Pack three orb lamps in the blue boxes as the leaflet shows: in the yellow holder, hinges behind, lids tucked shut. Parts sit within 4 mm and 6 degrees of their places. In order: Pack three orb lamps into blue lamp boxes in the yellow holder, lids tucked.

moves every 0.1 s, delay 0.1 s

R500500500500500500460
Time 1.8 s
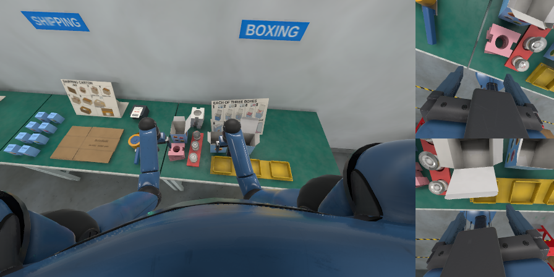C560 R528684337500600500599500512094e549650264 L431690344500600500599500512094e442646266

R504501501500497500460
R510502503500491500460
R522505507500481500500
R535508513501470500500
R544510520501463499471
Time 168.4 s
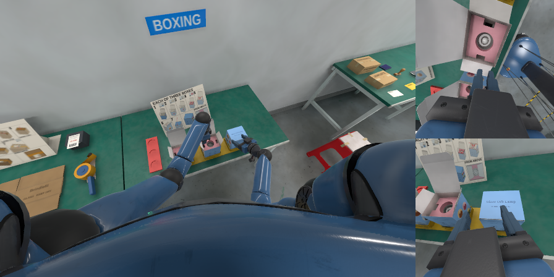C560 R550699365455550574586500552070e551651248 L494693355498600500541501409013e463638281

R472498485 L475499508500504499500
R462498481 L469502511500505499500
R457498479500499500500 L474504511500504499500
R458498480 L483504508
R469499485 L492503504500501500500
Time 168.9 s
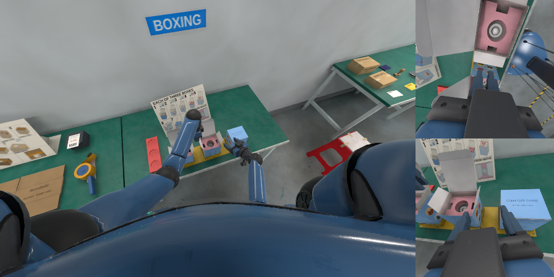C560 R534698358455550574585500552070e551650237 L482693361500600500535500406013e460638284

R482499490
R492499496 L501499500
hold
hold
hold
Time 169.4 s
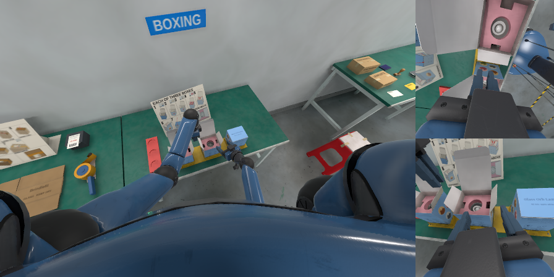C560 R524698353455550574585500552070e553649232 L480694362500600500534500406013e458637285

hold
hold
R498501504 L500505500
R495503511 L501513500500501500500
R492506520 L502522501
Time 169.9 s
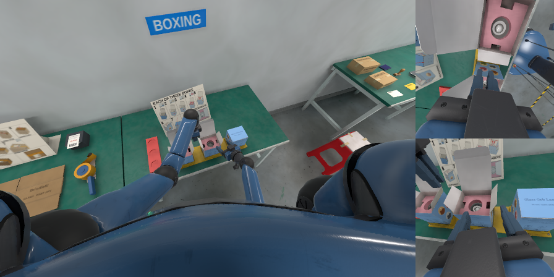C560 R524698354455550574585500552070e553649233 L480695362500600500534500406013e458637285

R490508525 L505527503
R491507522499501500500 L515520506
R493504514 L524508508
R492502505500500500500 L526504508
R489501497 L524505507
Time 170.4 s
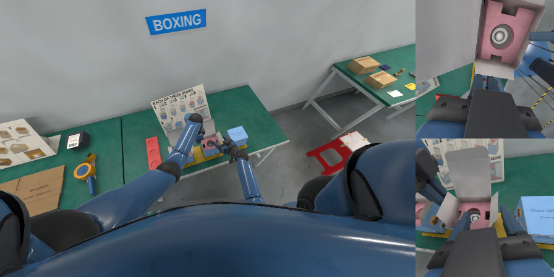C560 R520702364455550574586500552070e554651244 L486705364500600500533500406013e462634288

R483501492 L519505506
R479501491 L513504504
R479504491 L506503503
R482506492 L502500501
R488508494 L501493500
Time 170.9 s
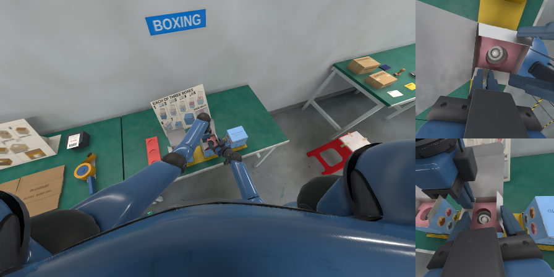C560 R510703361455550574586500552070e554651244 L495708367500600500533500406013e467628295

R494508496 L502484501501501500529
R498505497 L505471506504501501500
L507460512508500503500
L507454519512500505500
L505454525514500505500
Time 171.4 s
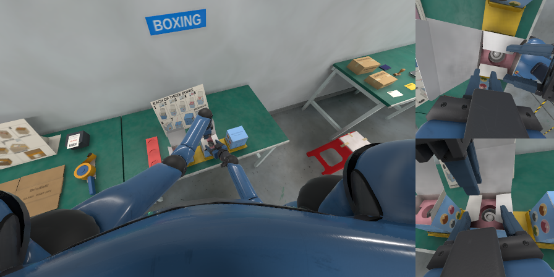C560 R507706359455550574586500552070e555651244 L497696370498600507532507406031e468630292

L501462534515500505500
L497475540514500505500
L495496533509500504500
L496513520505500502500
L499516503
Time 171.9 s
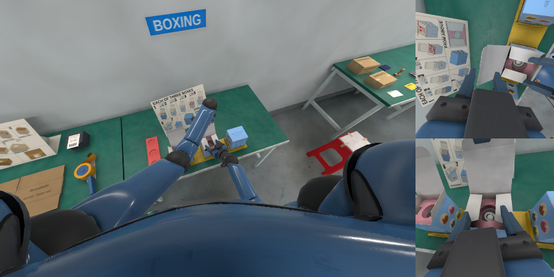C560 R507706359455550574586500552070e555651244 L497680387489595530530532410042e471625296

R500500500 L503510490
L505506485501500500500
L505505485
L504505487
L503506491
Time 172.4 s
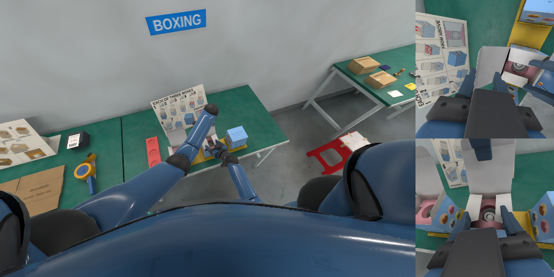C560 R507706360455550574586500552070e555651244 L499686384489594533530535411042e471629293

L502504496
hold
hold
hold
hold
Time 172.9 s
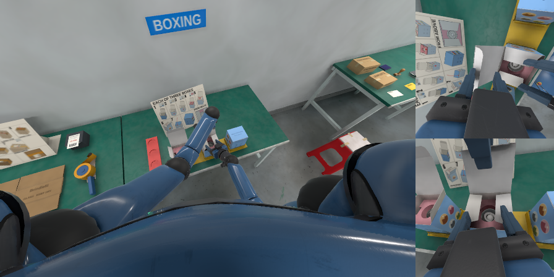C560 R507706359455550574586500552070e555651244 L500687381489594533530535411042e471630290

hold
L498499506
L496499511
L495504512
L497509508499500500500
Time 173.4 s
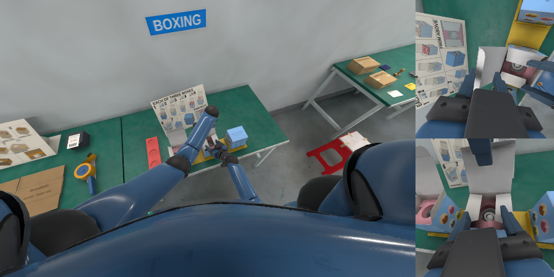C560 R507706360455550574586500552070e555651244 L499687384489594533530535411042e471628293

L502509494496500499500
L507506480493500497500
L511502468490500496500
L513502460487500496500
L513502461489500496500
